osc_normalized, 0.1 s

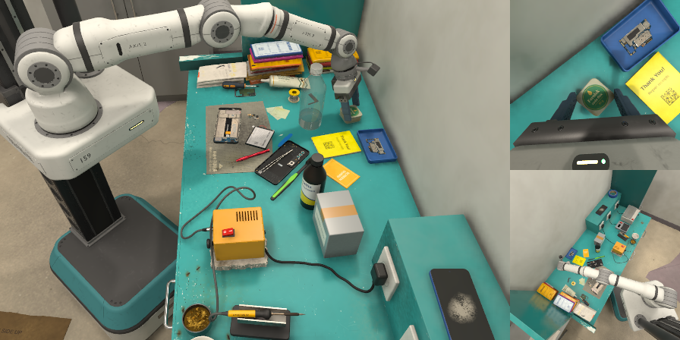R 506 660 35, 29 7 -95, 24 -97 0, 71. Camera 941 -297 869, -44 50 -74, 75 66 0

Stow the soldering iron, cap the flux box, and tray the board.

[0.000, 0.000, 0.036, 0.000, 0.000, 0.000, -0.10]
